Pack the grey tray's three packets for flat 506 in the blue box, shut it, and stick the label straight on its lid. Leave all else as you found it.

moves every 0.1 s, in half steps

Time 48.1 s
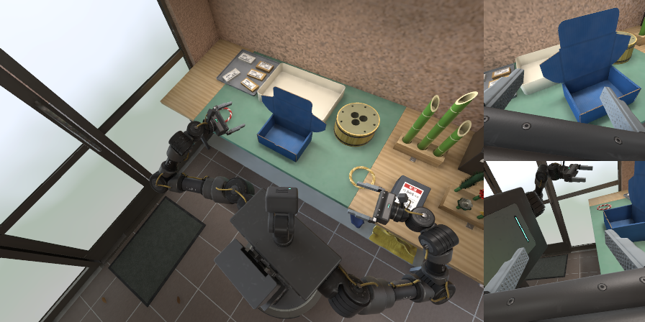C562 R566747327411507545545505589110e631789253 L457734429579529554545533417110e366757363

hold
L503490484496504502500
L508476460490510505463
L519458432486516507500
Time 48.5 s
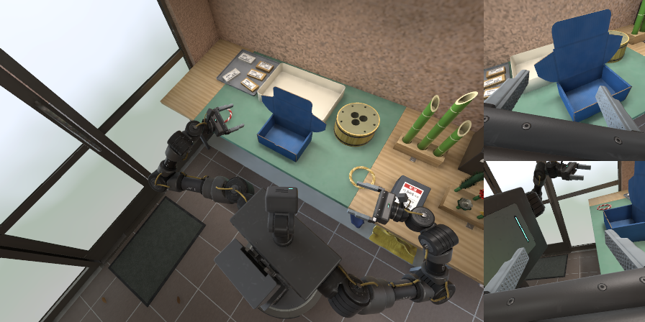C562 R566747327411507545545505589110e631789253 L458731424581533549540531414089e366754363

L527444410484522507500
L534436398484524507500
L543432394484526507500
L553430398484526507500
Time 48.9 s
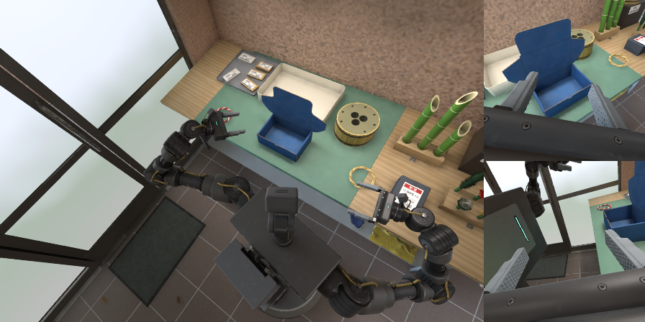C562 R566747327411507545545505589110e631789253 L465718404585541532525522406073e367742366

L565428403482528506500
L573426415482530506500
L579422426479534506500
L579420441478538507500
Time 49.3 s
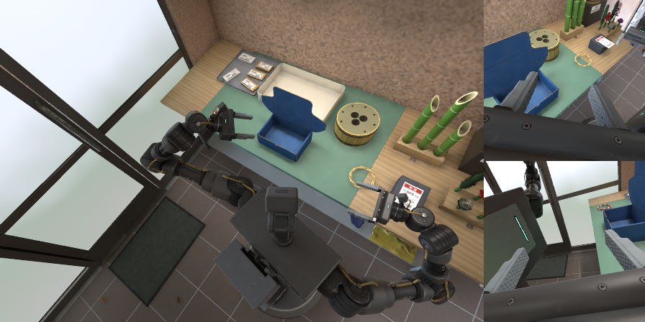C562 R566747327411507545545505589110e631789253 L480704387587549508504510401073e372722373

L576420460478538510500
L569420477483536517500
L565424492491536523500
L555434500499532528500
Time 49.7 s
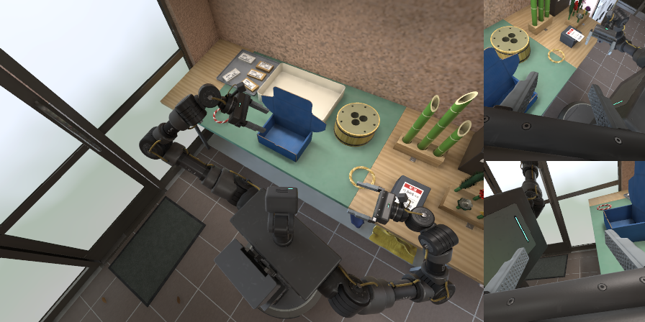C562 R566747327411507545545505589110e631789253 L493688383578560482479499402073e385697375

L543450505508526531500
L526470504510516522500
L512486502505508510500
hold
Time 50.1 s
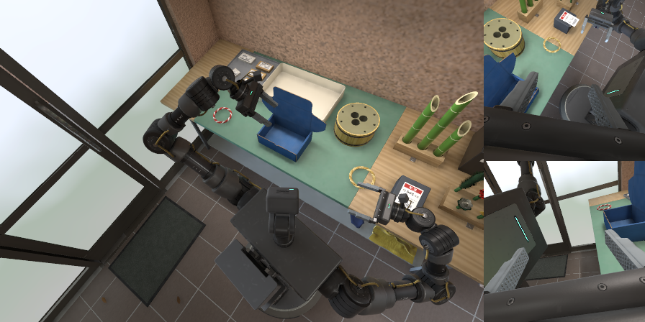C562 R566747327411507545545505589110e631789253 L498683384567571478469500405073e398680371

hold
hold
hold
B500500497
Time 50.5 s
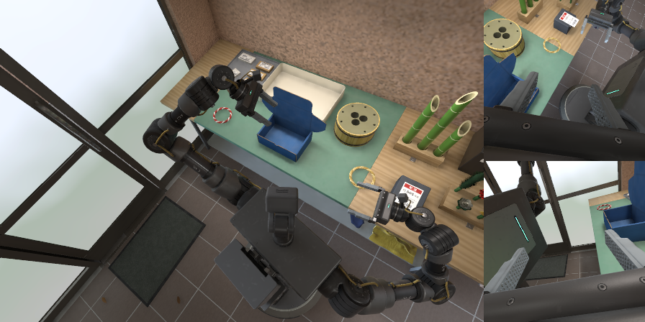C562 R566747327411507545545505589110e631789253 L498683384567571478469500405073e398680371

B500500491
L499500502 B500500484
B500500477
B500500471
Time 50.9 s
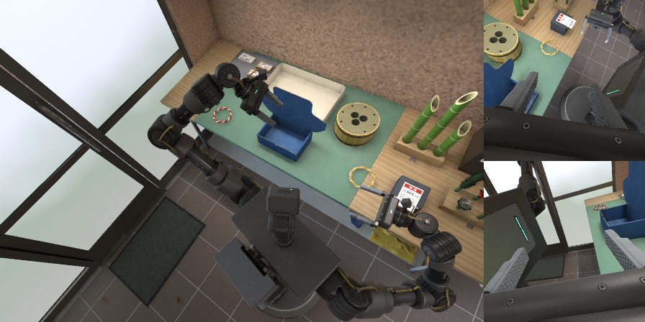C562 R568747324413507549549505587110e630789247 L502683384566571475465500406073e402680375

R501500498 B500500465
L501500498 B500500460
B500500455
R501500498 B500500450
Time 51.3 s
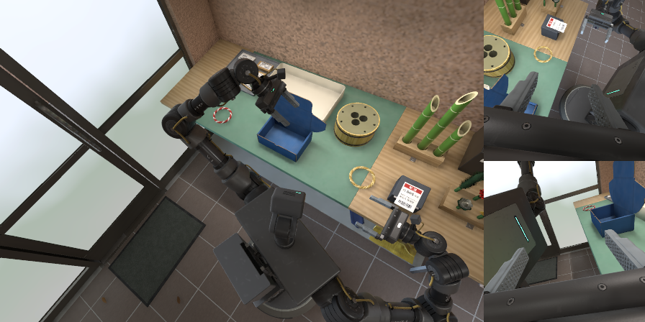C562 R573747313421507560561505579110e625789230 L516683381562571466452500412073e414680385

B500500445
B500500440
B500500436
L501500498 B500500432
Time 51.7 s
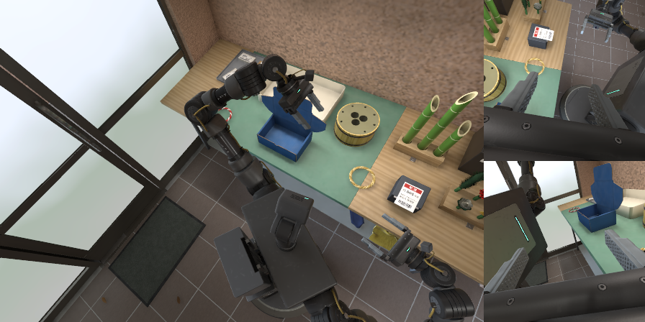C562 R578747296433507574574505567110e614789207 L535683374555571455437500422073e434680397

R498500499 B500500428
B500500425
B500500423
L500498500 B500500420
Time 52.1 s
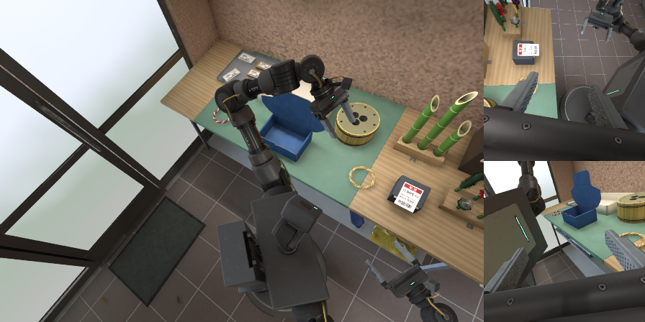C562 R579747278449507586586505550110e594789180 L553683363545571445423500437073e462680407

B500500419
L500500500 B500500416
B500500416
B500500415
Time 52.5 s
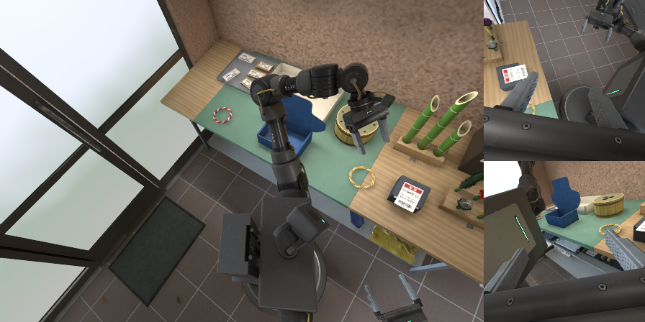C562 R575747253476507597597505524110e565789157 L574683342527571435408500461073e495680409

B500500415
B500500415
B500500417
B500500418
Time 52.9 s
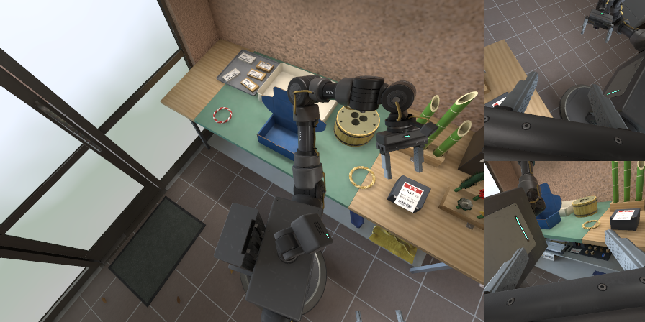C562 R566747232501507600600505499110e532789142 L587683318510571430401500486073e528680404

B500500420
B500500423
B500500425
B500500428
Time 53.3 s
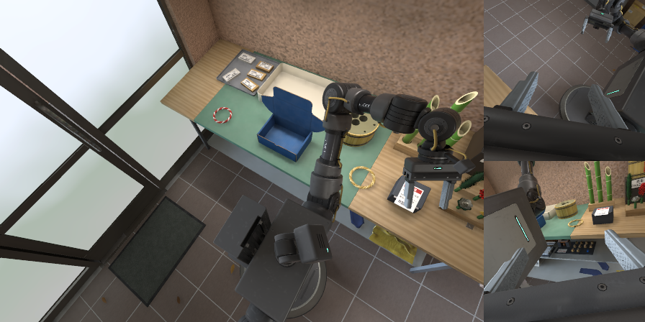C562 R552747216524507597597505475110e498789136 L593683294493571430400500509073e556680391

B500500432
B500500437
B500500441
B500500445
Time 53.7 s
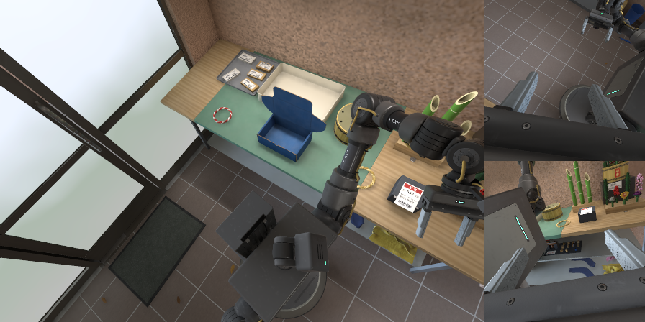C562 R539747205542507590590505457110e469789137 L594683274480571432404500528073e576680376

B500500449
B500500455
B500500461
L500500503 B500500467
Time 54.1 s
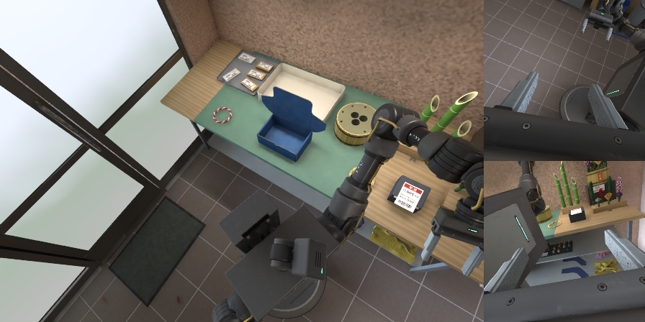C562 R528747199554507584584505446110e449789141 L592683260471571435409500541073e589680363

B500500472
R502500501 B500500478
B500500484
L500500503 B500500491
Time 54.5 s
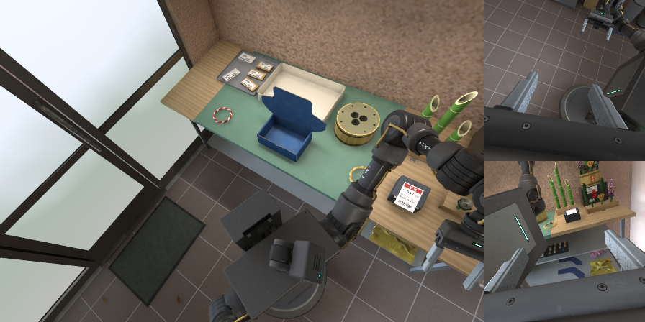C562 R524747197559507581580505441110e440790145 L591683254467571437411500546073e595680356

hold
B496500501
B490500505
B483500510
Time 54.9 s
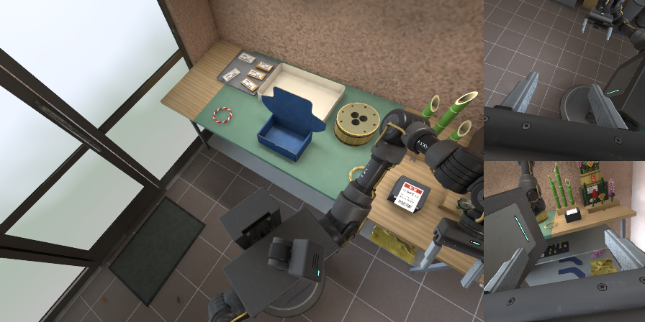C562 R523747198559507581581505441110e439790146 L590684256467571437411500546073e594680357

B477499514
B471499517
R500498503 B465499518
L499498502 B459499520
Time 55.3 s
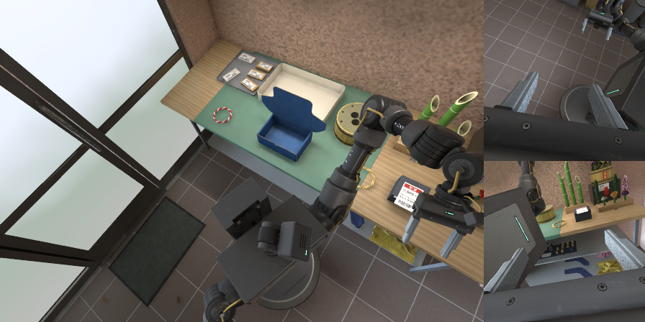C562 R519747212554507584584505446110e438789154 L583683274471571435409500541073e582680372

B454499524
B449499527
B445498529
B441498532
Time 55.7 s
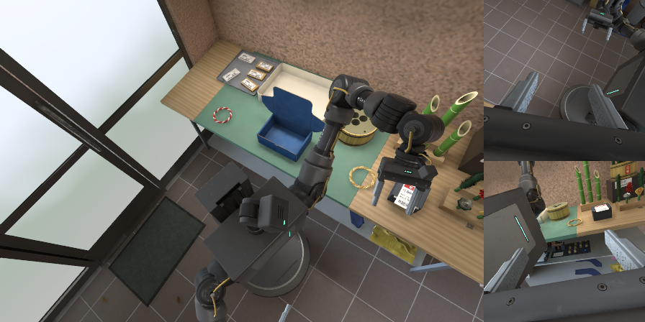C562 R512747234546507588588505453110e436789168 L570683301477571433405500532073e562680397

L497500503 B437498533
B434498534
B432498536
B430498537
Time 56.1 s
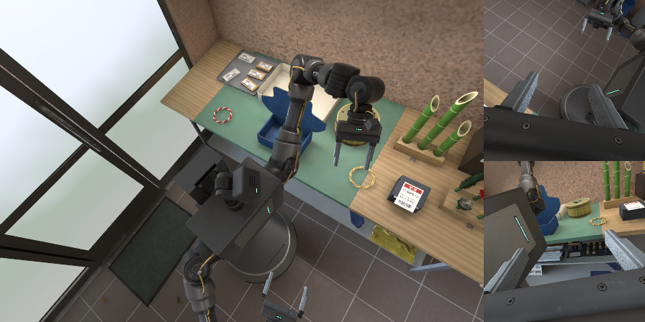C562 R499747260536507593593505464110e432789185 L549683333485571431402500522073e531680428

B426497535
B425497536
B427497539
L497498500 B430497540
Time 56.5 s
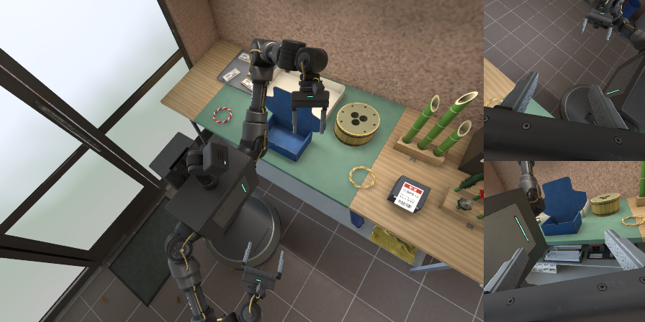C562 R481747287525507596597504474110e423789205 L522683366493571429401500510073e494680457

B430497539
R504502498 B431497537
B433497535
B436497532
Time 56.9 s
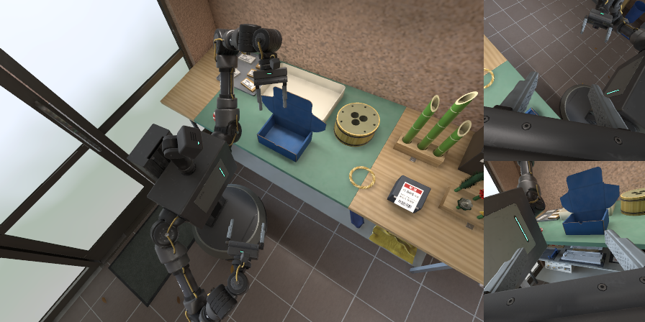C562 R464746310514507599599505486110e415790222 L496683393501570429400500498073e455680481

B439498529
B442498526
B446498527
B452499524
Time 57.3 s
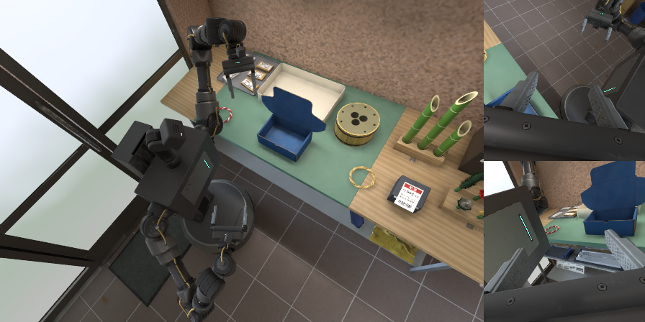C562 R445747325505506600600504495110e404790235 L469682410508571430401501490073e418682499

B458499520
B464499519
B470499517
R491500489 L490496487 B475500512
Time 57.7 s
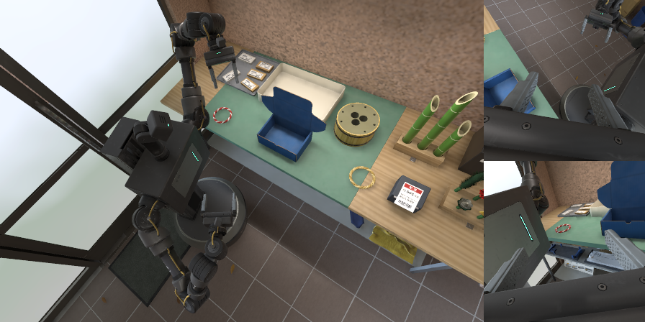C562 R436747337500507600600505500110e397790243 L456684424511570430401500484073e394683508

R492500488 B482500508
B489500505
B495500504
hold
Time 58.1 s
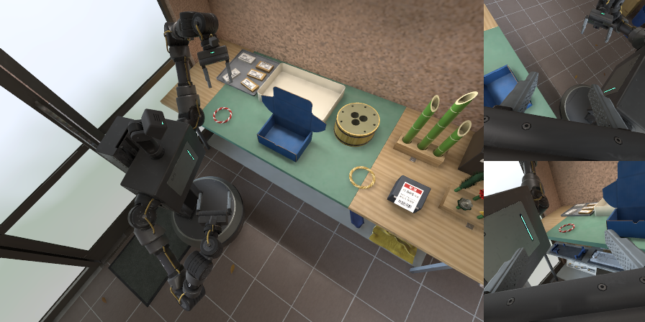C562 R431747339498507600600505501110e393790245 L450683425512571430401500483073e388682510

hold
hold
hold
hold
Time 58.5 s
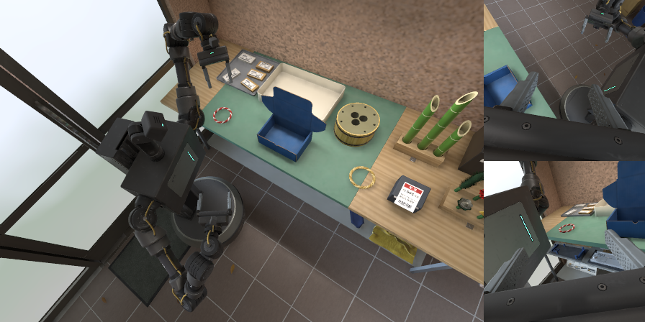C562 R431747339498507600600505502110e394790246 L450683426512571430401500483073e387683511

hold
hold
hold
hold
